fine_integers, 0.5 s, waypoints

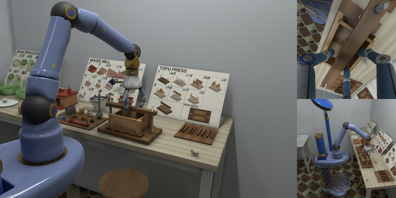R 490 -67 982, -1 -1 -100, 99 11 -1, 63, tips 0 -40 147, 33 20 146, -33 20 146. Base. Camera -423 -722 1363, 81 50 -29, 53 -84 4
49015,-6738,98174,20919,23414,-166,6251,0,-4035,14651,3307,1990,14636,-3321,2010,14614,0,0,0

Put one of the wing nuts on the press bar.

48781,-10459,103098,21412,23019,-113,4484,0,-3031,14644,2516,1419,14639,-2595,1461,14592,-1,3,0
